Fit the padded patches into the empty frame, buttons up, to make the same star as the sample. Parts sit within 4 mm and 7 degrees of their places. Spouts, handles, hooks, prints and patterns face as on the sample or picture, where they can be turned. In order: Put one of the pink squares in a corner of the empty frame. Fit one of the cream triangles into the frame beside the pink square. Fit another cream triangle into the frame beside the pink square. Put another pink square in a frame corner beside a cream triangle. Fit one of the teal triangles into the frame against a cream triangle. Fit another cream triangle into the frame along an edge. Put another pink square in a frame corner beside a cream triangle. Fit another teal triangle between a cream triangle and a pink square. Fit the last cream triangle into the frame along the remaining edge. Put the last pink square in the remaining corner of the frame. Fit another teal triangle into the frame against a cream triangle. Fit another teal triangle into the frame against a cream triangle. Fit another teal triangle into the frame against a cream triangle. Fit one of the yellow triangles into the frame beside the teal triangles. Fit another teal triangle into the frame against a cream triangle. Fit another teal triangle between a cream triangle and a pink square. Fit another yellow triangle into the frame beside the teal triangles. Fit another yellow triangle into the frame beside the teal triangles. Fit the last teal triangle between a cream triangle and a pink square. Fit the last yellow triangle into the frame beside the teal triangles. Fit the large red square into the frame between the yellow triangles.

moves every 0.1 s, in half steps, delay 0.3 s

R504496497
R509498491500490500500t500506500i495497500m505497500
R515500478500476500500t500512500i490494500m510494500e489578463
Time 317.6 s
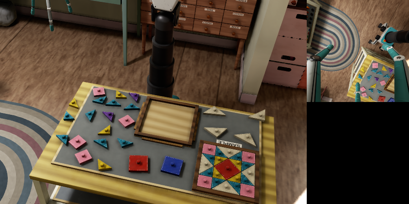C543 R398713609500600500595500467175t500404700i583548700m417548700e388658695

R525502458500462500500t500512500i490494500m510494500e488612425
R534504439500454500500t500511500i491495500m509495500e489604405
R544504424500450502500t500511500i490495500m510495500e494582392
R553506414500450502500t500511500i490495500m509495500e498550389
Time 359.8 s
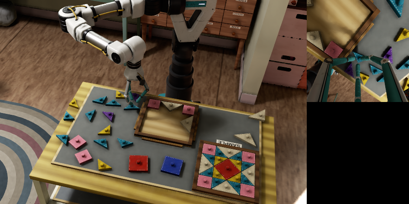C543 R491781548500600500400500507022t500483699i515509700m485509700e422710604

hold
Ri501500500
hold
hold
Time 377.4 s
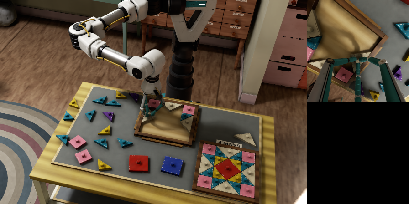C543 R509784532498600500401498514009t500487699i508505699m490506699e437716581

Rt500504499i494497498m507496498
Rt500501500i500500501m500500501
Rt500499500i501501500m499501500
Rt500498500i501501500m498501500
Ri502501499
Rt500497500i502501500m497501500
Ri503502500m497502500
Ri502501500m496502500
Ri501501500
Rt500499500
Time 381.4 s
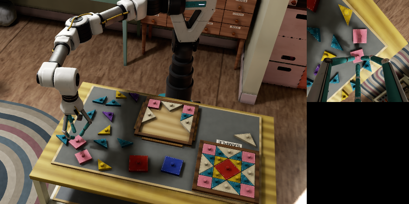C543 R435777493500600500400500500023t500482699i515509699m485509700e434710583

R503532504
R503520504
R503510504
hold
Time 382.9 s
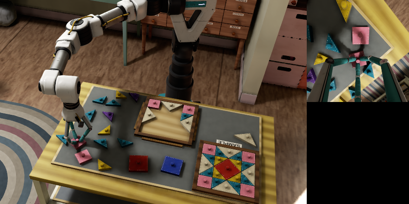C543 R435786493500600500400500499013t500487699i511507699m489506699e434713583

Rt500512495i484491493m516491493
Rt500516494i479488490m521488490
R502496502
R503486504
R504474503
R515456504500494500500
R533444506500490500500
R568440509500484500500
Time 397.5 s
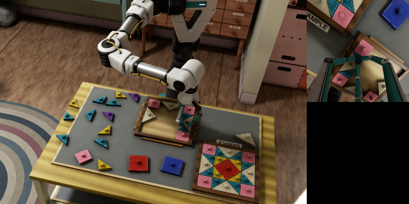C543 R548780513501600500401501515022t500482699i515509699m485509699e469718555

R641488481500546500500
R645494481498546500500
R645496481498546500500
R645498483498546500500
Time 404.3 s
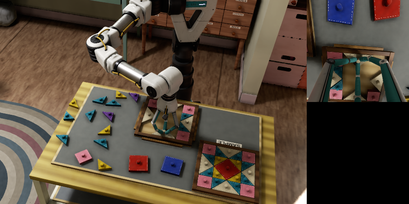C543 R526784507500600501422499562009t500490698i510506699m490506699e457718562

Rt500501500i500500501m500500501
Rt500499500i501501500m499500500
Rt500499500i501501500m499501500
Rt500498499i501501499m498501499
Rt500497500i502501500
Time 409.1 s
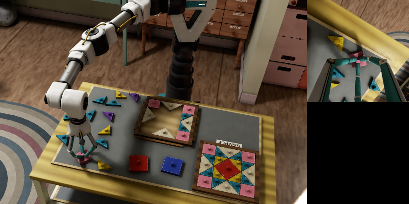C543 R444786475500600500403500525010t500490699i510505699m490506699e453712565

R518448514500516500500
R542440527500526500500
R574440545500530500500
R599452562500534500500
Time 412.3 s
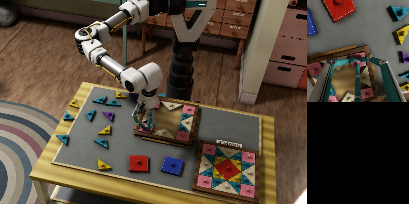C543 R507784512499600502446498584009t500491698i508506699m489506699e444717573

hold
Rt500510497i485491494m517492493
Rt500503499i495497498m506497498
Rt500499500i500501500m499500500
Rt500499500i501501500m499501500
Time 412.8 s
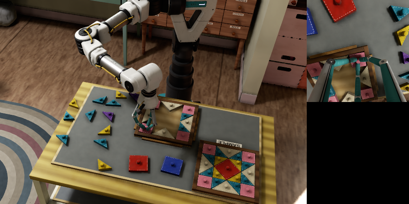C543 R506785512499600502446498584009t500490698i508506698m489506699e444717573

Rt500499500i501501500m499501500
Rt500498500i502501500m498501500
Rt500497500i503502500m497502500
Rt500497500
Rt500497500
hold
R503496504m499501500
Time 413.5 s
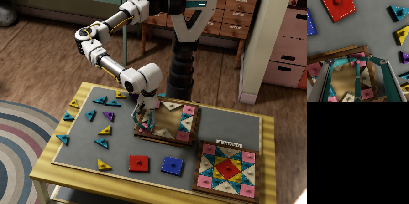C543 R506785512499600502446498584017t500487698i512508699m486508699e444717573

R500484502
R496470501
R471456496i501500500m501500500
R438450492t500499501i502500501
R402456489t500498501m501500501
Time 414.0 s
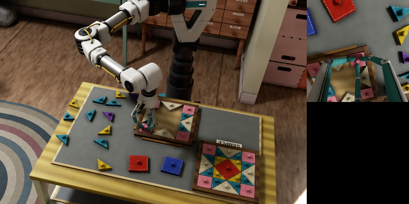C543 R506784512499600502446498584020t500484698i513509699m484509699e444717573

R375466486500498500500m500500501
R360478482i501500500
R354488481498498500500
R352494479
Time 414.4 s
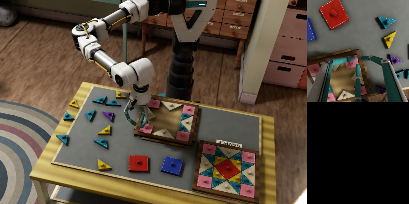C543 R496777511499600502446498584022t500483699i515509700m485509699e441714576

R352496481
R352496479498498500500
R352498481
R352498481
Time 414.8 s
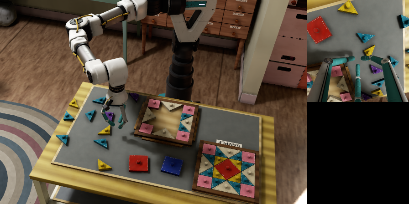C543 R473776507500600501445499583023t500483699i515509700m485509700e433712584

R350500481
R352504481
R356512481498498500500
R371526483
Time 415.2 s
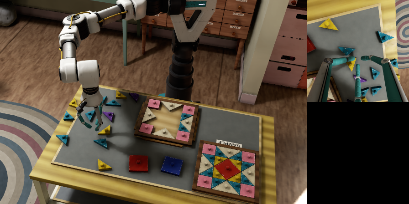C543 R450776503500600501444499583023t500483699i515509700m485509700e430711589

R389540486
R428546491
R461542497
R488530502
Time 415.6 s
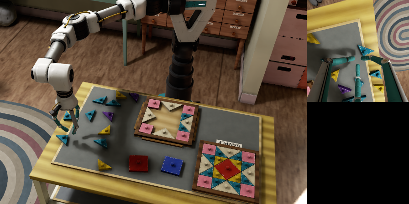C543 R427778500501600501443500582023t500483699i515509700m485509700e430711590

R498518502
hold
hold
R503500504t500499500
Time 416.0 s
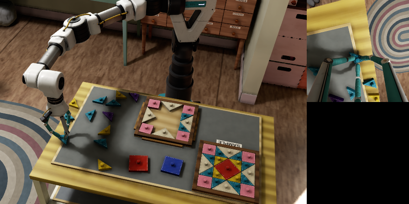C543 R420785499500600501443500582023t500483699i515509700m485509700e431713588

hold
hold
hold
Rt500504501i496497500m505497500
hold
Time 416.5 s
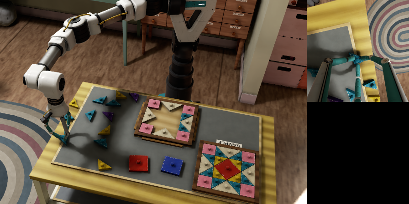C543 R420786499500600500443500582023t500482699i515509699m485509700e431713588

Rt500505500i496497500m505497500
Rt500507500i495497500m505497500
Rt500507499i495497499m506497499
Rt500507499i494497499m506496499
Rt500502499i494496499m507496499
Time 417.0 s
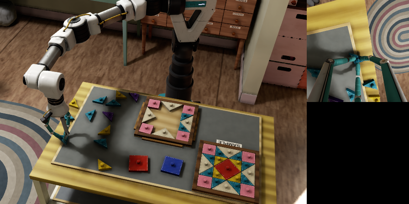C543 R420786499500600500443500582016t500486700i513508700m488507700e431713588

hold
Ri494495499m508495498
Ri493495499m504498498
Ri497498498
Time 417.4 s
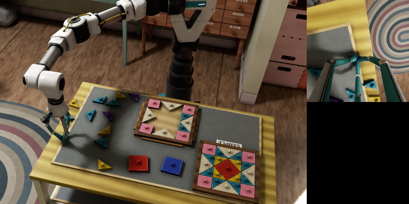C543 R420786499500600500443500582012t500487700i511507701m490506701e431713588

Rt500508497i491494495m511494495
Rt500513496i484490493m518490493
Rt500517494i479488491m522487490
R502492502
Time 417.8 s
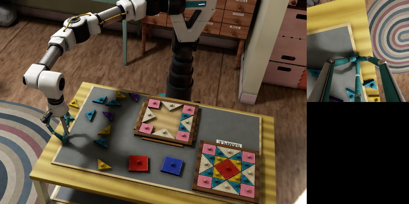C543 R420786499500600500443500582011t500487700i510506701m491505701e431713588

R503482504
R511464507500502500500t500514495
R528446512500504500500e495480507
R556436525500506500500
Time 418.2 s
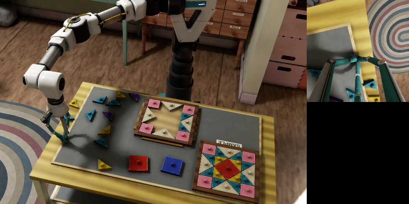C543 R420786499500600500443500582005t500490699i507505700m493504700e431713588

R590438539500508500500
R618452551500508500500
R635470559500508500500
R643484562500508500500
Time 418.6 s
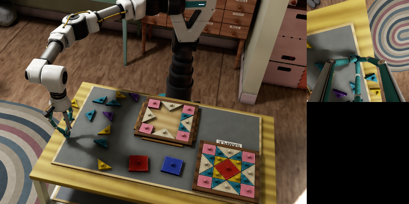C543 R425779501500600500445500584005t500490699i507505700m493504700e429711590

R646492564502508498500
R646494564502508498500
R646496564502508498500
R646498564502508498500
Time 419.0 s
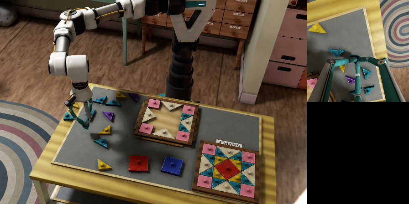C543 R445774509499600499449500586005t500490699i507505700m493503700e426709596

R645498562502508498500
R645498562502508498500e513504476
R645498562500508498500
R646498564500508500500
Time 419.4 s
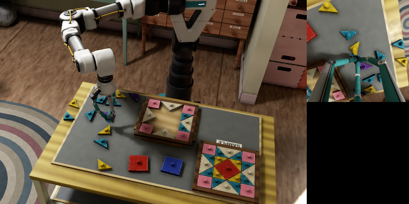C543 R468774519500600500453500588005t500490699i506505700m493503700e425710597

R646498564500508500500i483489492
R643502562502508500500
R641508560502508498500
R624516554502508498500
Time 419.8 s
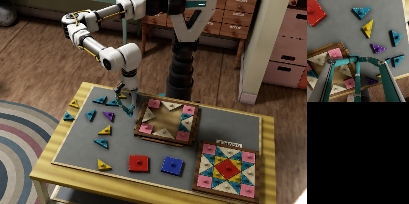C543 R490774528500600499457500590005t500490699i506505700m493503700e428711592

R597522544500508498500
R564524530500508500500e521514475
R534524516e511506489
R515518508
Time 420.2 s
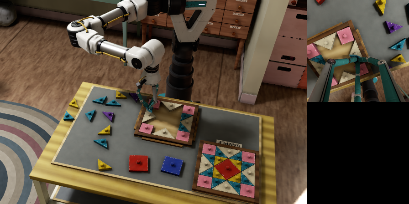C543 R513776538500600500461500592005t500490699i506505700m493503700e437715581

hold
hold
hold
hold
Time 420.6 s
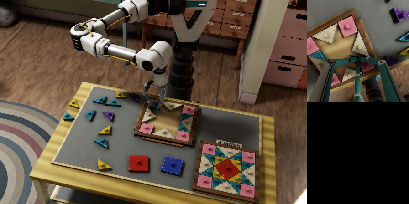C543 R517780540500600500463500593005t500490699i506505700m493503700e438716578

R500508502500502498500
R498516502500504498500
R496520503
R497518504500502500500
R493512509
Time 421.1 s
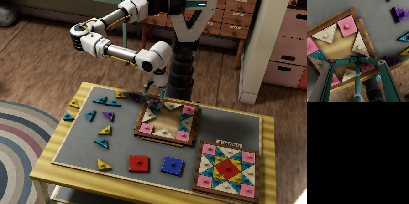C543 R517781540500600500464500593005t500490699i506505700m493503700e438716579

R491506511
R491502511
R495502509
R499500506
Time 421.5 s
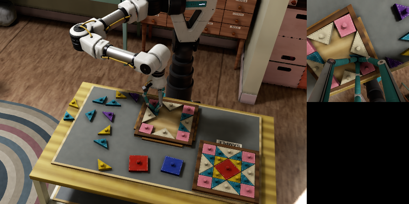C543 R516784540501600500465500594005t500490699i506505700m493503700e437717580

hold
hold
hold
hold
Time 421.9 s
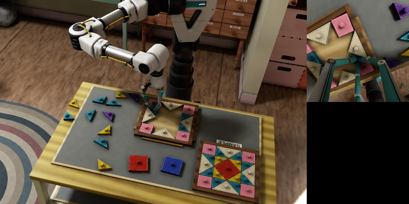C543 R515784541501600500465500594005t500490699i506505700m493503700e436717581

hold
R500500502
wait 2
Rt500512496i485490493m518491492
Rt500504498i494495496m508496496
